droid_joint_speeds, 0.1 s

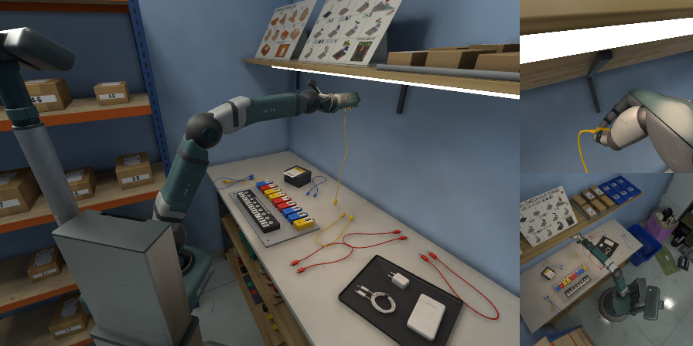R joints 46 21 70 10 60, 604 -502 529, 89 -16 -43, -3 -96 29, 2, tips 16 33 125, 16 56 126, 7 45 63. Torso joints 603. Base. Camera -438 -438 742, 86 25 -45, 26 -96 -3

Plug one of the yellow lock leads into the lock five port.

[-0.01, 0.12, 0.07, -0.19, 0.00, 1.00, 0.000, 0.000, 0.000, 0.000, 0.000, 0.000, 0.000, 0.000, 0.000, 0.000, 0.000, 0.000, 0.00]
